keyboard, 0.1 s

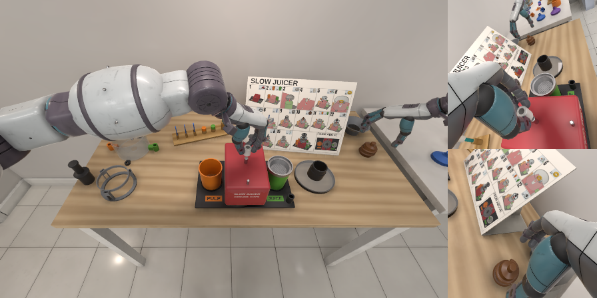R 626 536 557, -2 100 0, -64 -1 77, 95, tips 21 0 153, 34 115 155, 9 116 155. L 72 435 400, -1 100 -1, -87 -1 -50, 14, tips 21 -39 153, 34 -74 155, 9 -72 154. Base. Head 0 48. Camera 642, 0 74 67, 100 0 0

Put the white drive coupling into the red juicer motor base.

L> f2 x13
